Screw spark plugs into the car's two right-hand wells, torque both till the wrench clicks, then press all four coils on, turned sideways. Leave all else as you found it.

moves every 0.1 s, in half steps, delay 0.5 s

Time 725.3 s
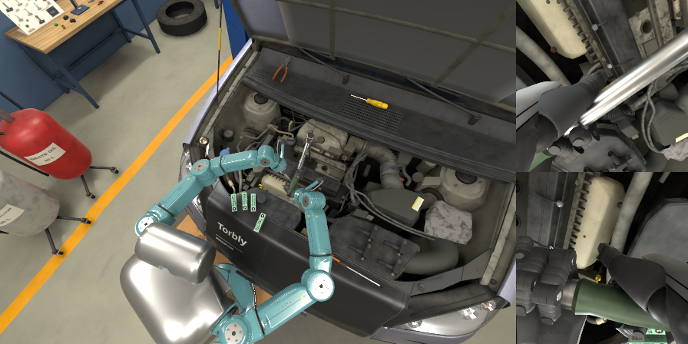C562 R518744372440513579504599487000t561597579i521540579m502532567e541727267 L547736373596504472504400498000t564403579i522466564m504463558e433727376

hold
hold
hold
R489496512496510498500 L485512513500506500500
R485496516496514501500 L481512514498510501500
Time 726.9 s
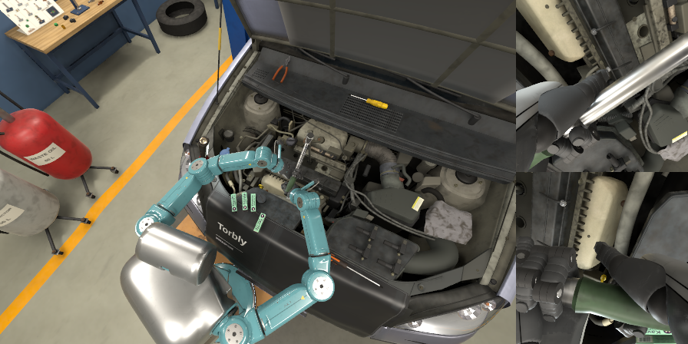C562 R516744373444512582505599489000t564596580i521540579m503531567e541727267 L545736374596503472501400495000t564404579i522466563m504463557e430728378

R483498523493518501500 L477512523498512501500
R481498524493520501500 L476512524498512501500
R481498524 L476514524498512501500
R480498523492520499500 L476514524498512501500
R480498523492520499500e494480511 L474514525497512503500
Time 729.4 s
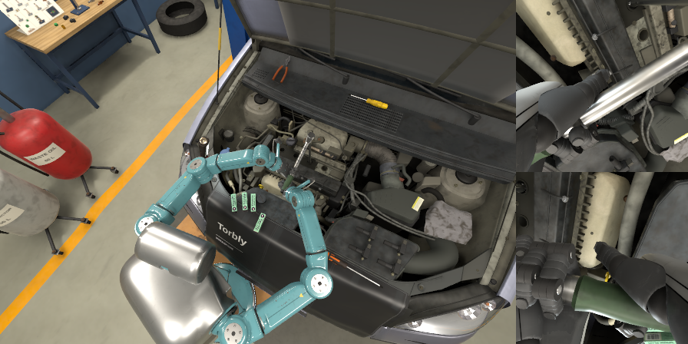C562 R514744375445512583507599490000t564596579i522540578m503531567e541726268 L544736376597502476501400493000t565404579i522466563m505463555e428728379

R536492484497484497500 L527510500499480496500
L510510502
hold
hold
R510498496494500484500 L505508503498494486500
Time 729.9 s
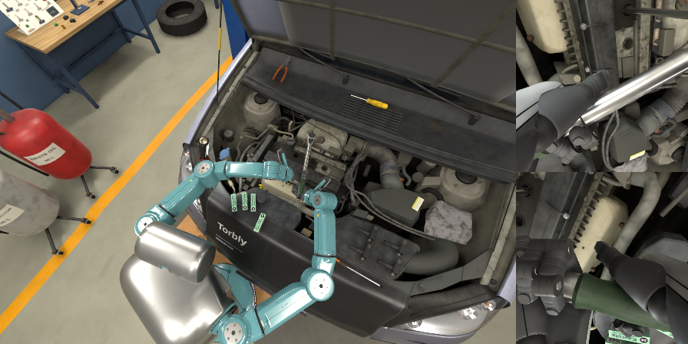C562 R527744367428517567515599491000t564596579i522541578m503531567e541727267 L556735375600496507497400492000t565404580i522466563m505464553e437725373

R519500494492496475500 L510504502496492477500
R513500497493498480500 L505506503497494481500
L503508503499496490500
hold
R500496500499502496500
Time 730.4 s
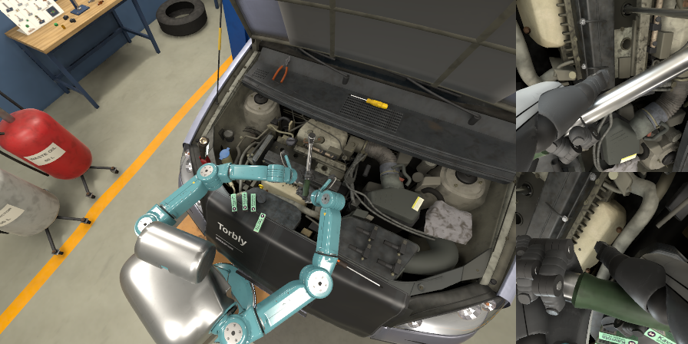C562 R530744365424517563516598492000t564596579i522541578m503531567e540726268 L559735375599495512496400493000t565404580i522466563m505464553e441724369

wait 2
R499494498489502499500 L500518503492498499500
R500494497482502500500 L501524504484498500500
R499494498485504498500 L501526504486498499500
R500494500 L501526504
hold
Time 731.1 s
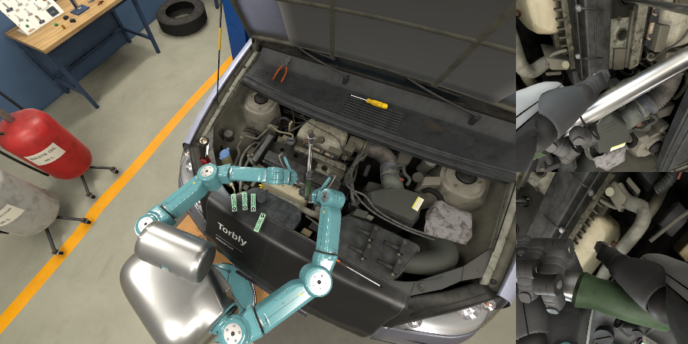C562 R532745364425526560525596490000t564596579i522541578m503531567e540723269 L560734375598486515487401495000t565404580i522465563m505464553e441726369

hold
hold
hold
hold
R487498509499510496500 L486518505503506497500
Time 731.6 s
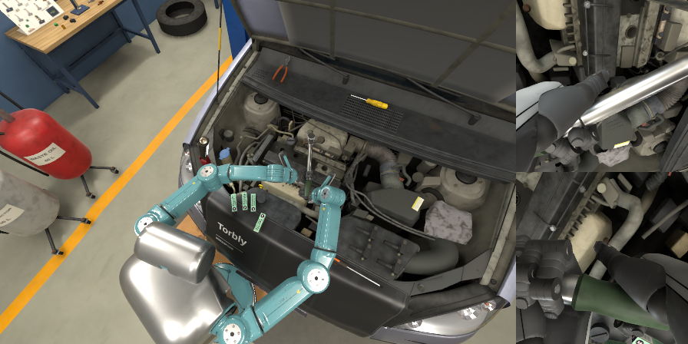C562 R532745364425529559524596483000t565596579i522540577m503532567e538722272 L560734375598488515488401503000t565404580i522467562m505464553e441726369

R471500515503518497500 L470514505507518499500
R464500516502522499500 L464514505504524499500
R466500516496524501500 L466514506500526500500
R466500519494524502500 L465514509497526503500
R466498522494526502500e500492497 L464514513497528505500
R464500523494530502500e500490500 L462516514497530505500
R463500524493530504500e498488501 L461514516498530504500
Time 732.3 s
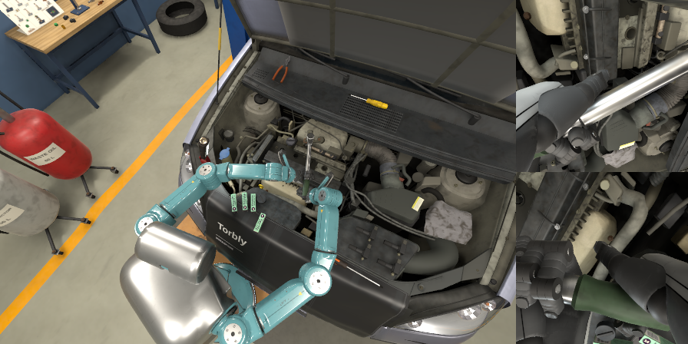C562 R529745365427527563523596485000t565595579i521541578m503532567e540723269 L557734375599489508489401500000t564404580i522466562m505463553e438727372

R469498522e497490503 L466514519497522503500
R477498520e495490504 L476512521498514501500
R482498519493518498500e495488504
Re495488504 L479514521
hold
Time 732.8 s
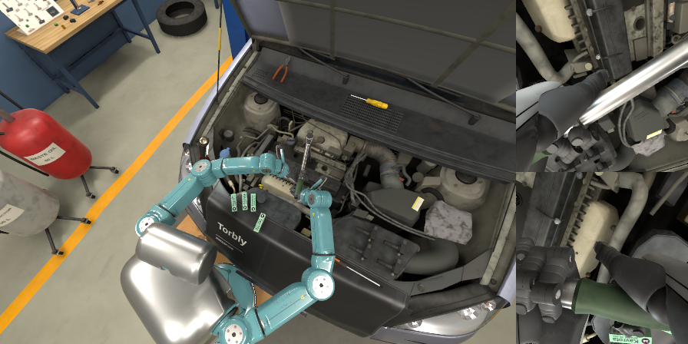C562 R524745368436524573516597483000t565596580i521540579m502532567e541724267 L552735373599493486493400504000t564404579i522466563m504462556e432729376

hold
R476500521493522498500 L474514522500512503500
R471500525493526498500 L467514523498518504500
R468500528492526499500 L466514525497520503500
R468500528492528499500 L464514526497520503500
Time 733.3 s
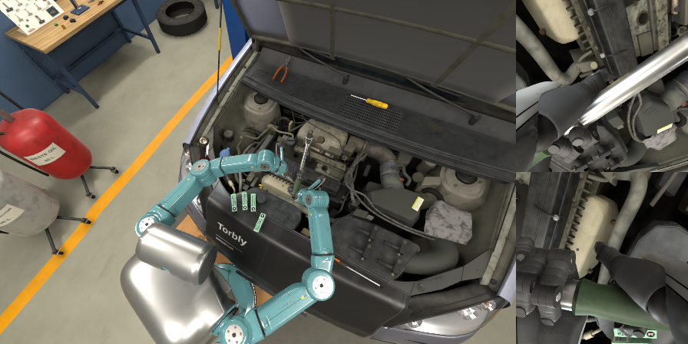C562 R522745369437522575514597482000t564596580i521540579m502532567e541724267 L550735373598493480494400505000t563403579i522465563m504462557e431729377

R467500529492528499500 L463514527498520504500
R467500529490528498500 L463514527498520504500
R470500529490526498500t496502500 L466514527497518503500
R473500527t495502499
Rt495502499
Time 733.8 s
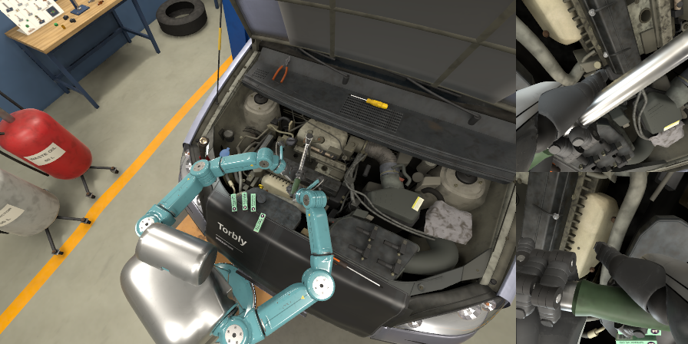C562 R521745370440521577512598482000t564596580i521540579m502532567e541724267 L548735372596494474495400505000t563403579i521465564m504462558e431730377

Rt496502499
Rt496502499
Rt496502499
hold
R471500528491522492500 L470514529497514503500
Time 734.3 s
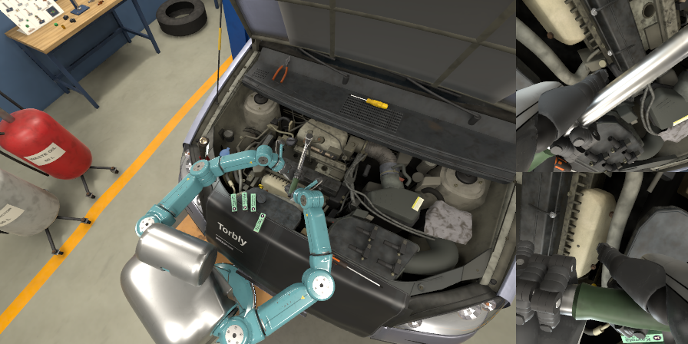C562 R519745370443521580508598481000t560598579i520539580m501532567e541724268 L547735372595495468497400506000t563403579i521465564m504462560e430730378

R468500530491524492500t499500500 L465514530497516503500
R465500533492524494500 L461514531497518503500
R465502533492524494500 L461516531497520503500
R464502534489526494500 L461516531497520503500
R464500534 L460516533497520503500
R465500533491522492500
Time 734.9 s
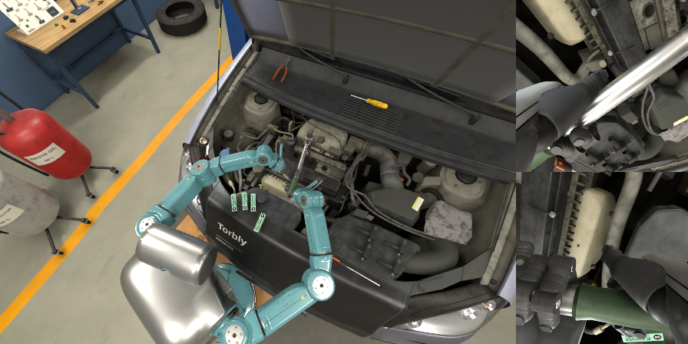C562 R519745371444520580508598480000t555600578i520539580m501532568e541724268 L546735372594495467497400506000t563403579i521465565m504462560e431730378

hold
hold
hold
R467500535492520491500 L464516534498516504500
R464500537492524491500 L459516536498518504500
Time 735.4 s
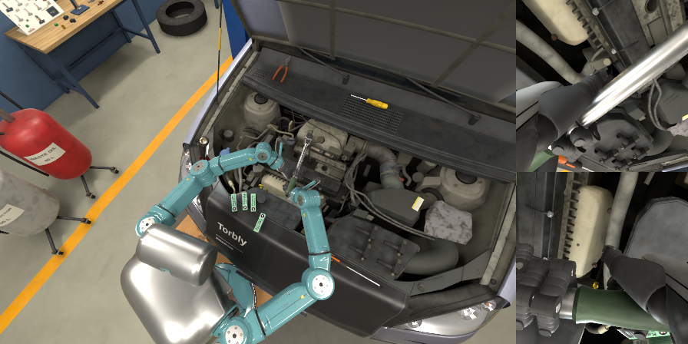C562 R518745372448521583505598479000t554600578i520539581m501532568e540724268 L544735372592495461498400507000t563402579i521465565m504462561e430730378

R462502539489524491500 L457516535497520503500
R459502538489524491500 L455516537497520503500
R460500540491524489500 L455516537497522503500
R459500541489524491500 L456516538497520503500
Re483470526 L458516537497518503500
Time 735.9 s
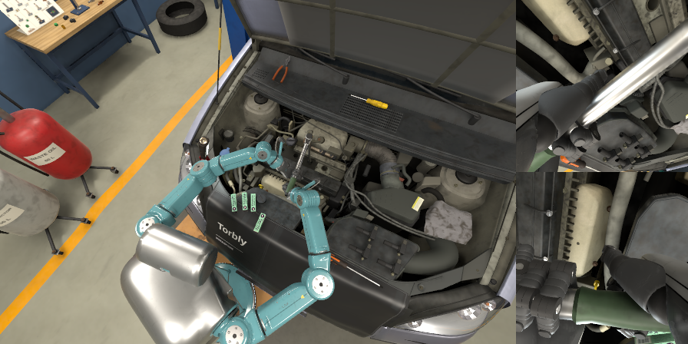C562 R517745372449520584503598479000t554600578i520539581m501531568e540724268 L544735372591496458499400507000t562402578i521465565m504462562e430730378

R464502537491520489500
hold
hold
R460502540491522487500 L458518540498516504500
R459502544489524488500 L455518540498520504500
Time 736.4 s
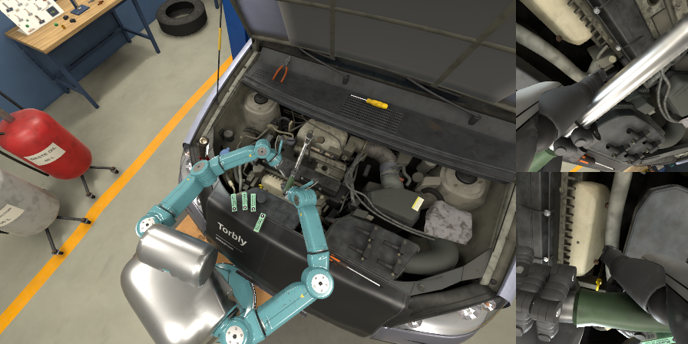C562 R516745374453520586501597477000t554600578i520538582m500531568e540724269 L542735372588496452499400508000t562402578i521465566m504462564e431730377

L455516540
hold
R462500539
hold
hold
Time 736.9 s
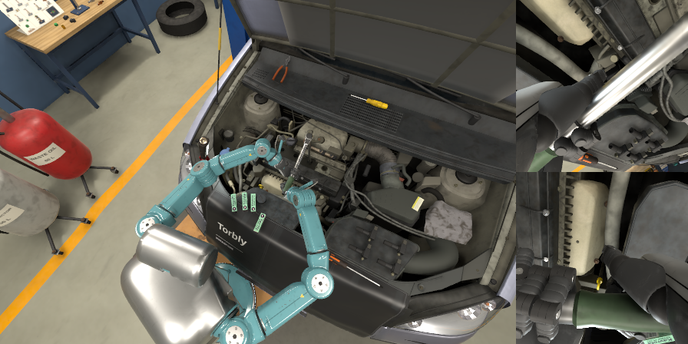C562 R516745374455520587499597478000t554600578i520538582m500531568e540724269 L541735372587496450500400508000t561401578i521465566m504462564e431730377

hold
R462502541491520487500 L458518540497518503500
R459502544491522487500 L456518541498520504500
L456518541
L458518540
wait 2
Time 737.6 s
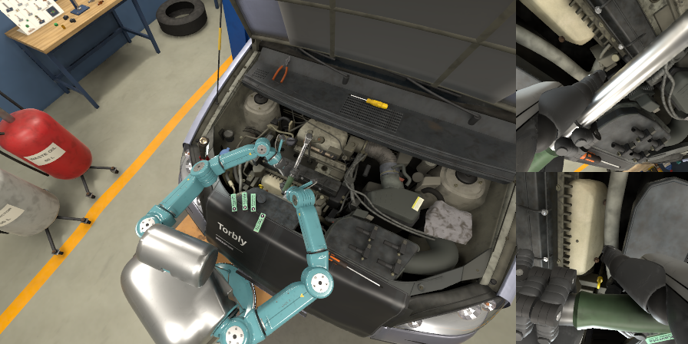C562 R515745374455520587498597477000t554600578i520538582m500531568e540723270 L541735372586496449500400508000t561401578i521465567m504462565e431730377

hold
hold
R498498513492504491500 L492512528500488497500
R520494496495490488500 L520506523503466495500
R532492488495482488500 L533504519503456495500
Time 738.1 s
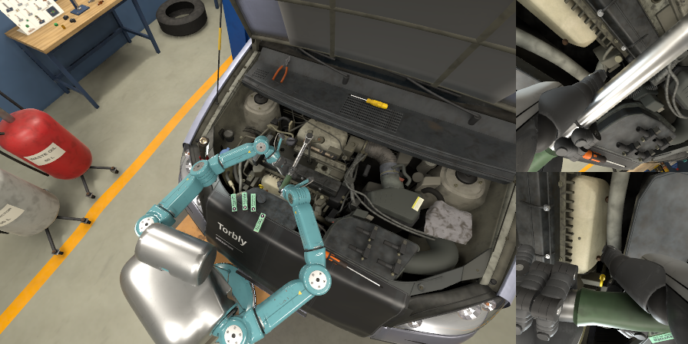C562 R513745376457520588501597478000t554600578i521538581m500531568e539723271 L539735373584497446502400508000t562402578i521465567m504462564e431729377

R520490498494480490500 L529500527503452495500
R524488500495478483500 L532498528503450492500
R537490494494478484500 L540498524505450490500
R550490493494478487500t501500500 L547498523505448490500
R557490492497476487500t503499501 L553496518503450492500
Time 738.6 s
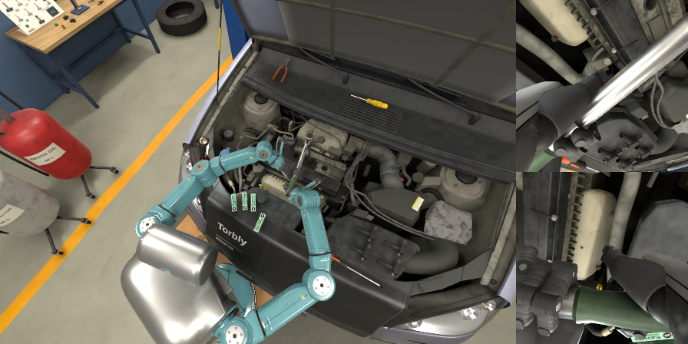C562 R520745371447519582507598481000t554600578i521540582m501532568e541724268 L546735372593496462498400506000t562402578i522465566m504463563e431730377

R550490493496482490500t506498501 L543498513502464493500
R533490495495490494500t507497502 L528502508500482497500
Rt506497501 L511504504
R504496499 L504506502502496499500
hold
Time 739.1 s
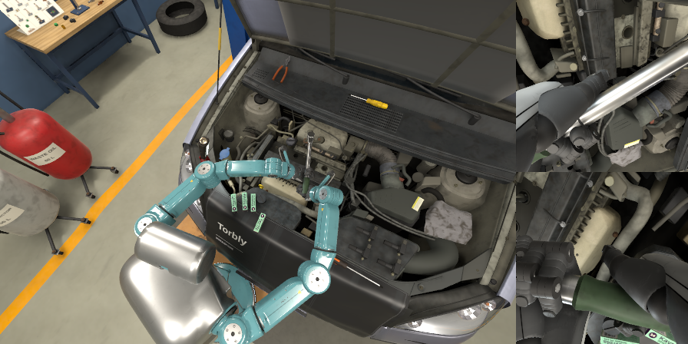C562 R531743367425524562520597487000t555600578i522540578m503532567e538722272 L559733377599490510490400499000t564404580i522465564m505463555e438724371

hold
L500506503500498497500
hold
L501508502
hold
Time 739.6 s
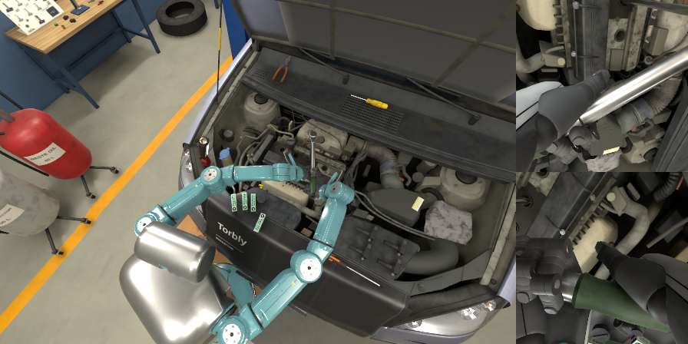C562 R537742365421526556523597487000t564596579i522541578m504532567e532718279 L565732379597490521490401498000t564404580i522465563m505464554e446721363

L501506502
R501496502499502498500 L501504502503498500500
R500496503500502500500 L501500502
R500496503503502500500 L500498500504498502500
R500498500503502500500 L500496500504498502500e500486497
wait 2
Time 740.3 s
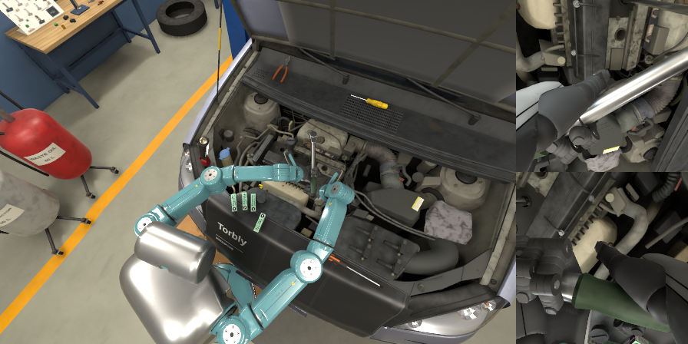C562 R537742365421526555523596487000t564596579i522541578m504532567e532718279 L565732378597489521490401498000t564404580i522465563m505464554e446721363

hold
L500496500503498500500
hold
hold
R500496500 L500492500
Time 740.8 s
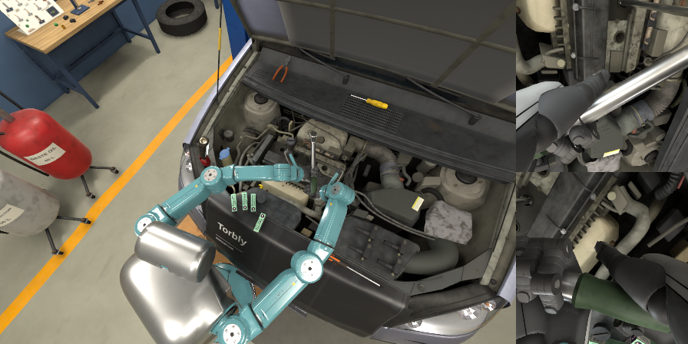C562 R537741365421524556521597488000t564596579i522541578m504532567e533718279 L565732378597491521491400497000t564404580i522465563m505463554e447719362

R500492500503502500500 L499488498503498500500
R500490500504502499500 L499486498506498500500
R500492500504502499500 L500486497
hold
hold
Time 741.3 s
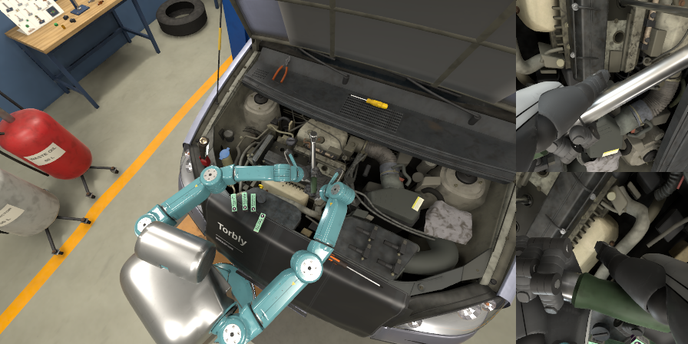C562 R537741365421525556522597488000t564596579i522540577m504532567e533718279 L565731379597490521491400496000t564404580i522465564m506463554e447719363

L499492498
hold
hold
R500500500506502498500 L499490498506500500500
R500502500507502496500 L499488498509500498500
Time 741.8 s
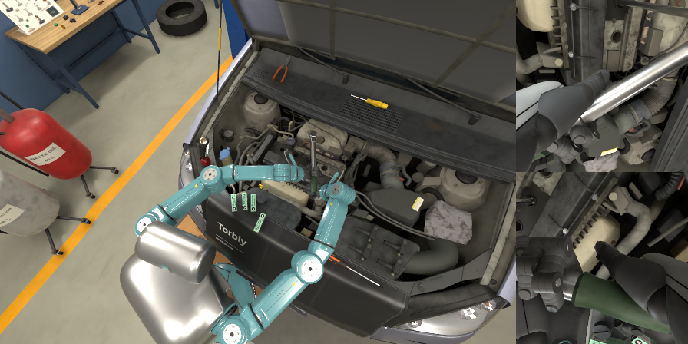C562 R537740365421524556522597489000t564596579i522541577m504532567e533717279 L565730378597490522490401495000t564404580i522464564m506463554e446718363

R500504500506502495500 L500488497509498498500
R500506500506502495500 L500486497509498498500
R498502501 L497484497
R500498500t499500501 L499490498
R500496500 L500488500
R500494500 L499488498
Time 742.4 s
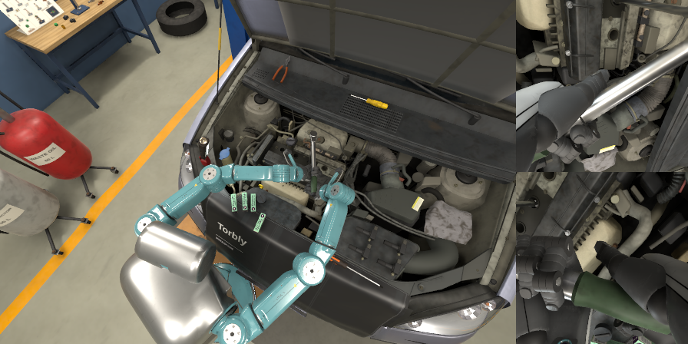C562 R538740365421525556524597491000t565596579i522540577m504532567e534718277 L565729378597486521488401493000t564404579i523464564m506463554e446719364

R499496498 L499490498
hold
hold
Ri500499493
hold
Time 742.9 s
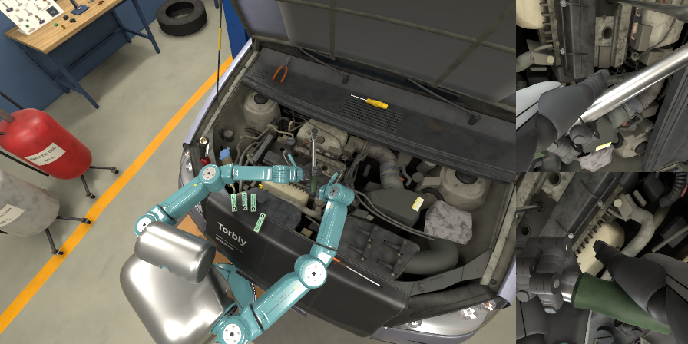C562 R538739365422525557526596494000t566595579i522540577m504532567e536718275 L565727378597484521486401490000t565404580i522464564m506463554e445718364

hold
R497500497503498503500i500500497m501505494 L497490497
R496494495i500511513m501511517 L498482494
R494482490i501529524m501533537 L494472490
R488474486i504536525m501548540 L491466484
R481472485i502528514m500535523 L484468482
R477474483i499516505m500519508 L480470480
R472478480m500510502 L474476480
